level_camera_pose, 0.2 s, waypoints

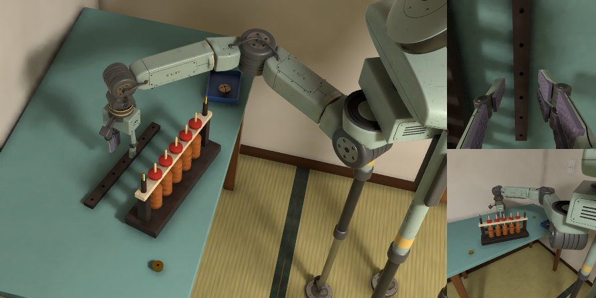R -167 1485 1285, 0 100 0, -88 0 47, 46. Base. Camera 2300, 5 75 66, 100 -7 0
R458871571500600500412500547046 B500500500

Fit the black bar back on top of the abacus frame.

R458874571500600500412500547046
